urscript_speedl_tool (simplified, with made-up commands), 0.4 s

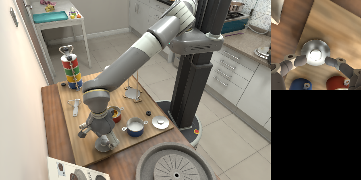R -128 655 434, 0 100 0, -74 0 67, 43, tips 0 -34 158, 30 125 157, 0 32 160, -30 124 157. Base. Camera 701, 1 64 77, 100 -1 0

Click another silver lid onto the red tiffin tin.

speedl(in_tool([0.005, 0.006, 0.028, 0.00, 0.00, 0.00]), a=5)
rq_move(184)
set_thumb([0.000, 0.000, 0.000])
set_index([0.000, 0.000, 0.000])
set_middle([0.000, 0.000, 0.000])
set_ring([0.000, 0.000, 0.000])
set_base([0.000, 0.000, 0.000])
